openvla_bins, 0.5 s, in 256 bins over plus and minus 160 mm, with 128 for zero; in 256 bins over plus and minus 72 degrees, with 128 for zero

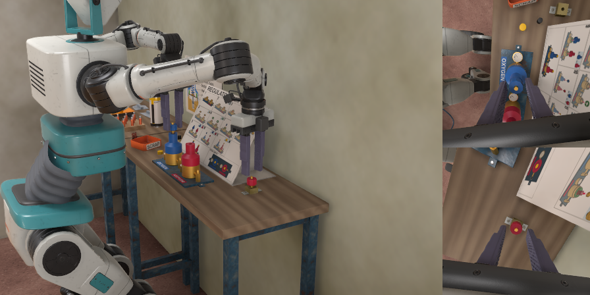R 88 60 1564, 0 95 32, 72 -22 66, 42. L -155 -71 1754, 1 95 32, 73 -22 65, 38. Base. Camera 629, 0 -95 -32

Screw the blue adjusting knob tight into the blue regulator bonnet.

128 128 128 128 128 128 84 128 128 128 127 27 94 75 128 128 128
